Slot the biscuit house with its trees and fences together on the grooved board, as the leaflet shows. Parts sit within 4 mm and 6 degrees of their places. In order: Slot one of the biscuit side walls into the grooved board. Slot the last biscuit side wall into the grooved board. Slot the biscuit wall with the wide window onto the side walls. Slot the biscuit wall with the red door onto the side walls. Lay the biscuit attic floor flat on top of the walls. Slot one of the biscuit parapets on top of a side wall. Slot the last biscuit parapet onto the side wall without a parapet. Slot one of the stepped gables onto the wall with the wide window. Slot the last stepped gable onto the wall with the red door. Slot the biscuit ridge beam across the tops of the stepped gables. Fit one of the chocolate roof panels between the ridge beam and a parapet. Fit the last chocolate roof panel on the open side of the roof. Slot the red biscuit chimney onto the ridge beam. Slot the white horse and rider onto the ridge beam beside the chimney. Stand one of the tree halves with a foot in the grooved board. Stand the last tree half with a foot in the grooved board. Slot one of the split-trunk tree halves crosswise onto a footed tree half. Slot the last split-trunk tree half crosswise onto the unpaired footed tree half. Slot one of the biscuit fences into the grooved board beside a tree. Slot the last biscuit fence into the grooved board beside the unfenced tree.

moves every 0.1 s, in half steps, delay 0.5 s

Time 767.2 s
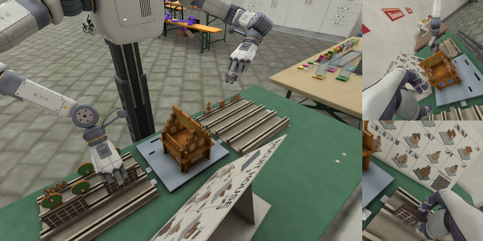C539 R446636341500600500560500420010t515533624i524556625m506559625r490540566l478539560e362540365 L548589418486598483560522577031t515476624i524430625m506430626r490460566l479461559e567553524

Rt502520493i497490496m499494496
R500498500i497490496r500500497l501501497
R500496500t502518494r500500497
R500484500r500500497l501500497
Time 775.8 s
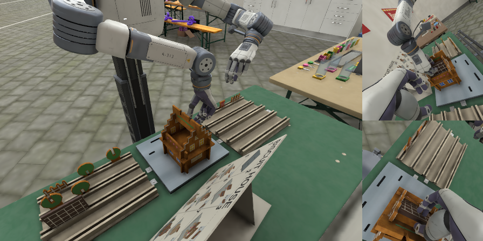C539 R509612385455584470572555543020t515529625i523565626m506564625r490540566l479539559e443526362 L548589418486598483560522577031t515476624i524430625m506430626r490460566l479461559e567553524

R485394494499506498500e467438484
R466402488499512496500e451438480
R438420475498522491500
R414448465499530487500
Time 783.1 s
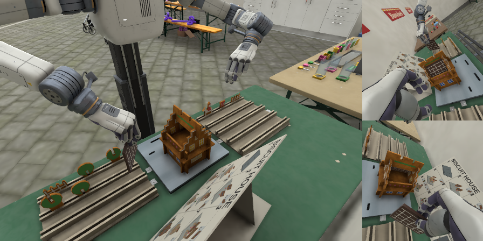C539 R458602348502600500600498499002t515538624i524555626m506555625r490542556l478542551e363518361 L548589418486598483560522577031t515476624i524430625m506430626r490460566l479461559e567553524

R576474553500458498500e587500481
R570484550500462498500
R549508534500474498500
R524526518500486500500
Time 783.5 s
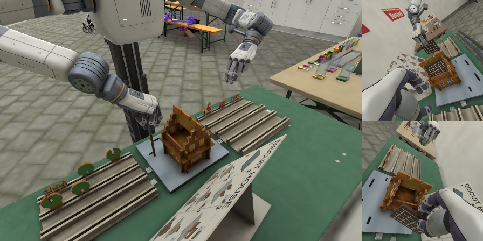C539 R475595360503600500595497530002t515538624i524555626m506555625r490542556l478542551e376517356 L548589418486598483560522577031t515476624i524429625m506430626r490460566l479461559e567553524

R505526505
hold
R498502500
hold
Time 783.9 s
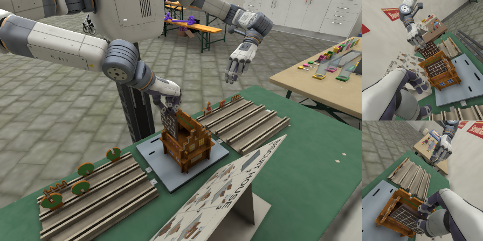C539 R489590370503600501583497555002t515538624i524555626m506555625r490542556l478542551e392517352 L548589418486598483560522577031t515476624i524430625m506430626r490460566l479461559e567553524

hold
R496506499501502496500
R493512496502502492500
R493516496502502492500
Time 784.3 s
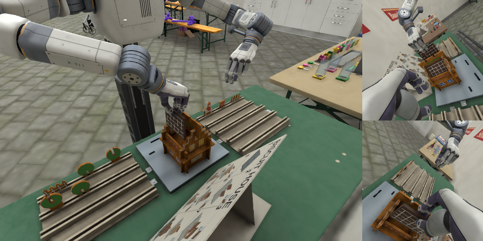C539 R493594372503600501580497560002t515538624i524555626m506555625r490542556l478542551e397520352 L548589418486598483560522577031t515476624i524430625m506430626r490460566l479461559e567553524

R499518498
R500528500
R502540500
R500548500e508524502
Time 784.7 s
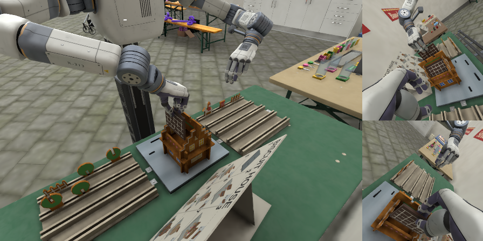C539 R493594373504600501580496560002t515538624i524555626m506555625r490542556l478542551e396521352 L548589418486598483560522577031t515476624i524429625m506430626r490460566l479461559e567553524

R500548500e510524502
R498544500e510522502
R500540500e508518502
R498534500
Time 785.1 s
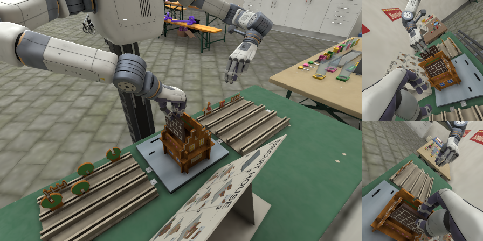C539 R492597372507600502580493559002t515538624i524555626m506555625r490542556l478542551e394524352 L548589418486598483560522577031t515476624i524430625m506430626r490460566l479461559e567553524

R500526500
R500514500
hold
hold
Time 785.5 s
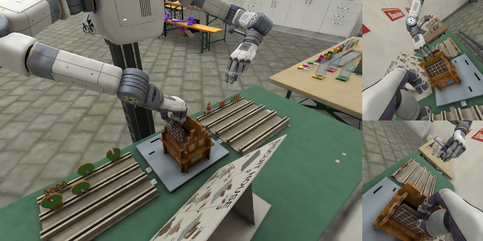C539 R492606372507600502580493559002t515538624i524555626m506555625r490542556l478542551e396529352 L548589418486598483560522577031t515476624i524430625m506430626r490460566l479461559e567553524

Rt502513496i498493498m500494497r500501500 L501486506502494500500
Rt501504499i499498499m500498499 L500478516502486500500
Rt500499500i500501500m500501500r500499500 L501492531504474499500
Rt500497500i500503500m500503500r500499500 L502522544506466499500
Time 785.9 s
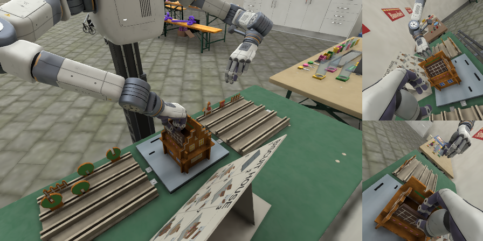C539 R492612372507600502580493559002t515538624i524555626m506555625r490542556l478542551e397531353 L548589418486598483560522577031t515476624i524430625m506430626r490460566l479461559e567553524

R500502500503500497500t500495500i500505500m500505500 L503546550508460500500
R500502500508500492500t500491500i500510500m500509500r500500503l501498502 L503554550508458500500
R502500500514500483500t500494500i500507500m500507500r500499504l501497503 L503556550508456500500
R502500500518500476500r500499507l500498505 L501552549508458500500
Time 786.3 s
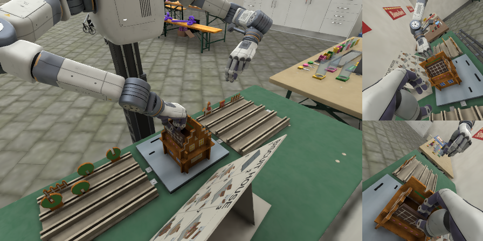C539 R492612372507600502580493559002t515538624i523555626m506555625r490543556l478542551e397531353 L548588419486598483559522578031t515476624i524430625m506430626r490460566l479461559e567551526

R500502500521500470500 L500554551508458500500
R500502502524500467500r500500504l500500503 L500554551508458500500
R501504502527500465500 L503554550506458499500
R504504501527500463500r500500502l501500502 L503552548506458499500
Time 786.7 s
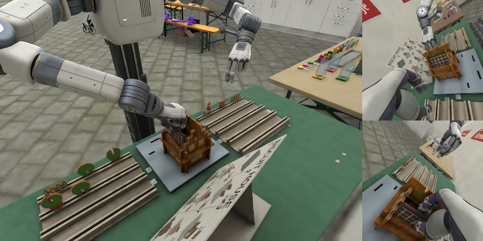C539 R492613372509600504580490559014t515532625i523561626m506561625r490542557l478541552e396533353 L549593428491598485536517592031t515476624i524429625m506430626r490460566l479461559e566544538

R504504501525500465500 L503554548508458500500
R504502501522500468500l500500502e488572540 L503554550508456500500
R501496502515500481500l500500501 L505554550508456500500
R500492502e494526517 L505554550506458499500
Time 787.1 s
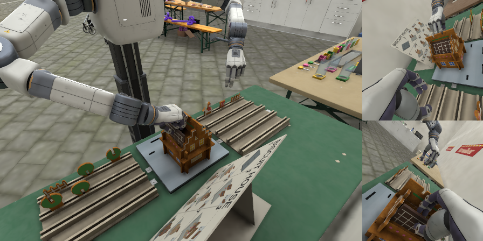C539 R493612373526595517576469556021t515528625i523565626m506565625r490541564l478539557e388544357 L549604438495599488510512599031t515476624i524429625m506430626r490460566l479461559e563537546

R500484500500500498500e494508507 L505554548508458500500
R500482502e493506504 L503556550509458498500
R500470500e489498502 L503558548509458498500
R495456495500502502500 L502562544506462499500
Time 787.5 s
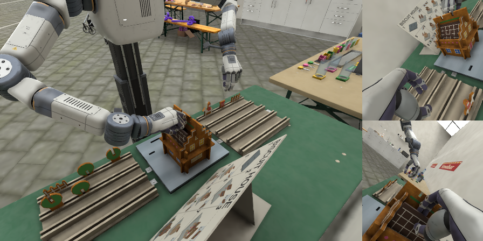C539 R494612374547582532566444549021t515528625i523565626m506565625r490541566l479539559e385558364 L550614447498600492483507598031t515476624i524429625m506430626r490460566l479461559e561537551

R474442481496504507500 L501560529506474499500
R449436465493508513500 L501550515504486499500
R423442451492512519500 L501532504
R412454444491514522500
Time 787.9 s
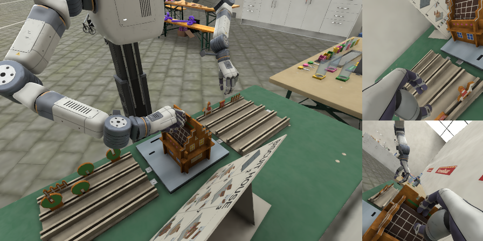C539 R494610374550580534564440547021t515528625i523565626m506565625r490541566l479539559e383561366 L551624457499600497456503590031t515476624i524429625m506430626r490460566l479461559e556542555

R409460441488514524500e428424501
R409460440488514524500e431422506
R409462440488516524500
R409462440488516524500
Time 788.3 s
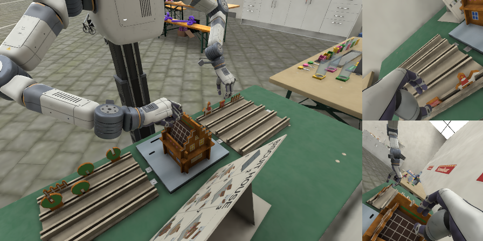C539 R490600371547582531568443547021t515528625i523565626m506565625r490541566l479539559e377555365 L551635463500600500440500580031t515476624i524429625m506430626r490460566l479461559e549551557

R412468444488514524500
R420474448489512520500
R441498461492508515500
R466518478496506509500 L500500500
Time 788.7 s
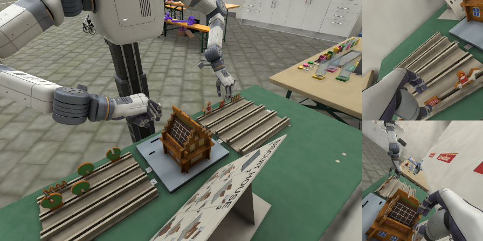C539 R472592360537591521579458544021t515528625i523565626m506565625r490541566l479539559e363541365 L551637463500600501440500580031t515476624i524429625m506430626r490460566l479461559e548552557

R488522491
hold
hold
hold
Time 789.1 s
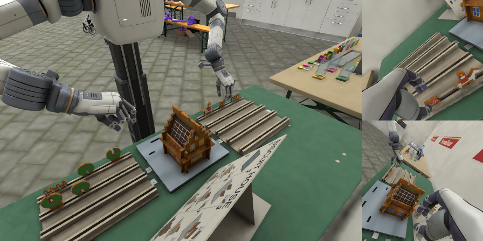C539 R455586349525596510589473538021t515528625i523565626m506565625r490541566l479539559e353531369 L551637463500600501440500580031t515476624i524429625m506430626r490460566l479461559e548552557

L500518500t500496500i500503500m500506499
L500536500
L500544500498500501500t500496500i500503501m500505500
L502538500t500496500i500503500m500504500
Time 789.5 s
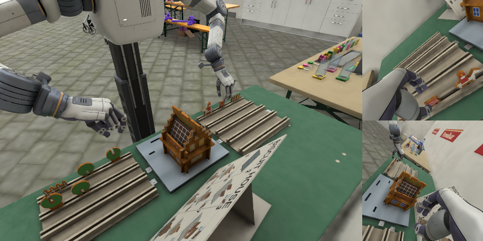C539 R451589345521597508591477536021t515528625i523565626m506565625r490541566l479539559e351530370 L551637463500600501440500580031t515476624i524429625m506430626r490460566l479461559e548552557

L502524500i500504500m500504500
L500514500t500497500i500505500m500505500
Lt500496500i500504500m500504500
Li500505500m500505500
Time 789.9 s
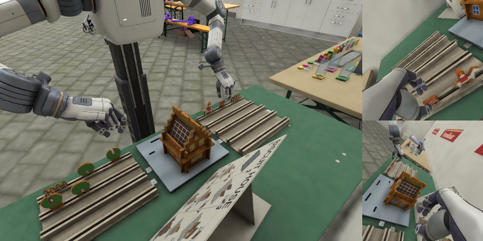C539 R451589346521597508590477536021t515528625i523565626m506565625r490541566l479539559e351530370 L551640464500600501440499580025t515473624i524432625m506434625r490460566l479461559e547555557

Lt500496500i500505500m500505500
Lt500496500i500505500m500505500
Lt500496500i500505500m500505500
Lt500501500i500505500m500500499
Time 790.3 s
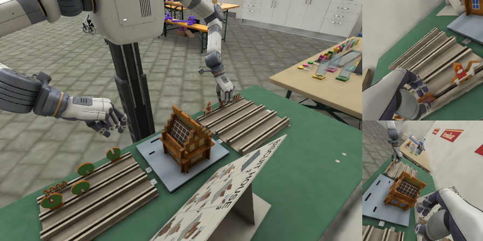C539 R451589346521597508590477536021t515528625i523565626m506565625r490541566l479539559e351530370 L551645463499600500440500580017t515470624i524435625m506439625r490460566l479461559e545558557

Li500505500m500500499
L500500500t500496499i499501499m500503499
L500498500t501487496i499502498m500506498r500500498l500500499
L500492500t502481494i498505498m499508497r500500497l500500497
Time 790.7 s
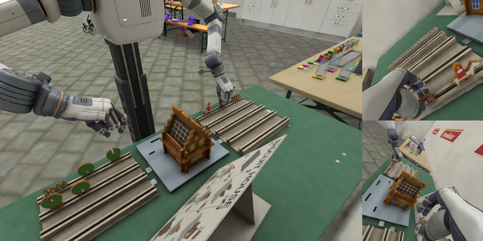C539 R451589346521597508590477536021t515528625i523565626m506565625r490541566l479539559e351530370 L551645463500600500440500580007t515465624i524441625m506445625r490460566l479461559e545558557

L500476500t502481493i498507497m499509495r500500497
L500458500t502483494i498508497m499510495r500500497l501500497
L497438495r500500497
L493428486r500500497l501499498
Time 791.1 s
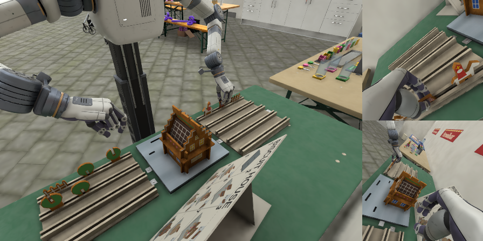C539 R451589346521597508590477536021t515528625i523565626m506565625r490541566l479539559e351530370 L551645463500600500440500580005t515466625i524446626m506446625r490460566l479461559e545558557

L480426462r500500497l500500498
L470432435
L457440414t501484494r500499497l500500498
L453444405
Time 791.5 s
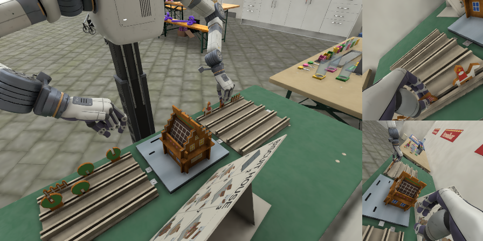C539 R451589346521597508590477536021t515528625i523565626m506565625r490541566l479539559e351530370 L551643463500600500440500580002t515463624i523445625m507446625r490460563l479461557e546556557

L451446404e487596415
L451448404r499499499l500499499
L453448405
L453448405
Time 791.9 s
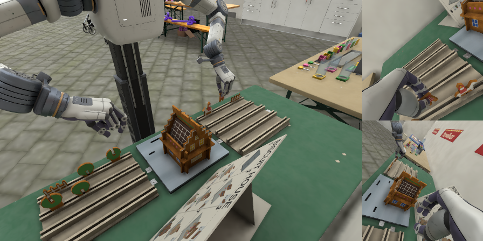C539 R451589346521597508590478536021t515528625i523565626m506565625r490541566l479539559e351530370 L548628457500600500440500580002t515463624i523446625m507447625r490460559l479460554e549554555

L453448405r500498499l500499499
L451448404
L451448404498500500500
L452448406
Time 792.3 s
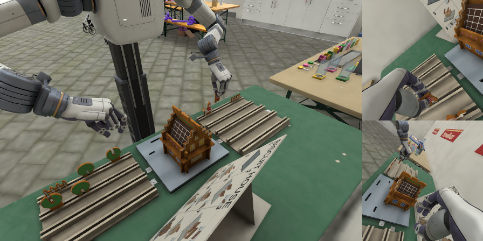C539 R451589346521597508590478536021t515528625i523565626m506565625r490541566l479539559e351531370 L539618440500600500440500580002t515463624i523446625m507447625r490459557l479460552e547572540

L453448405e478510365
L453448405
L451448404
L450448406e470482376
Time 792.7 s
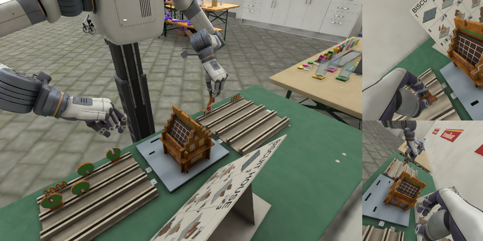C539 R451589346521597508590478536021t515528625i523565626m506565625r490541566l479539559e351531370 L530608422499600500440500580002t515463624i523446625m507447625r490457556l478458551e542585517

L451448404e492458379
L453448405e514434382
L456456409e525420393
L458470416e522420409
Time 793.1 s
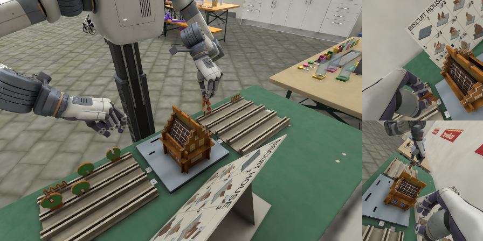C539 R451589346521597508590478536021t515528625i523565626m506565625r490541566l479539559e351530370 L521598404500600499440501580002t515463624i523446625m507447625r490457556l478458551e538588491

L472498444e512450447
L486520472
L497524495
Lt500484495i499507498m498510495
